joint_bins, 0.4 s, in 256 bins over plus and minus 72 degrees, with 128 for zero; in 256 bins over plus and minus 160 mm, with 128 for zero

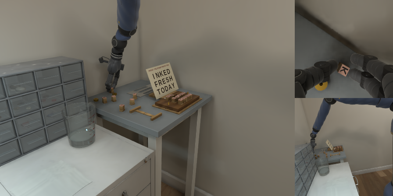R joints -46 113 -69 65 35 18 -119, 222 -1230 37, 18 -29 -94, -50 -85 16, 20, tips 0 -22 177, 15 21 178, -15 20 178. Torso joints 676. Base. Camera 445 -89 409, -34 -87 -36, -93 37 -1

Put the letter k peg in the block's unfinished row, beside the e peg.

128 128 128 128 128 128 128 36 128 128 128 128 128 128 128 128 128 128 128 128 128
